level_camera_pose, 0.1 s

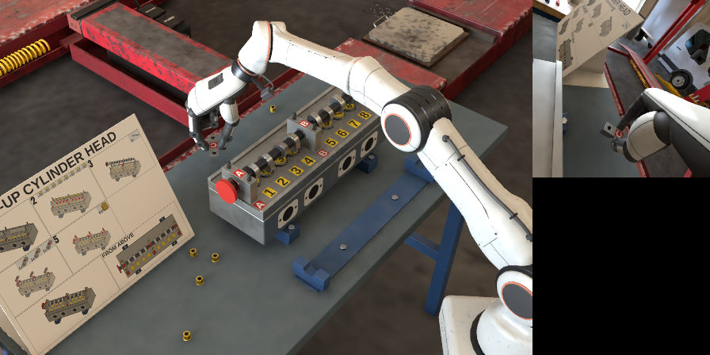R -124 1105 1294, 0 100 0, -99 0 -11, 5, tips 21 48 176, 22 86 178, 9 63 89, -14 60 80, -31 59 72. Base. Camera 1178, 0 68 73, 100 0 0
R469776574500600500401500489005t500500500i500500500m500500500r500500500l500500500 B500500500

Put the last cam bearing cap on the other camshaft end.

R473771581500600501400500506000t502520494i503481493m500501500r500501500l501500500
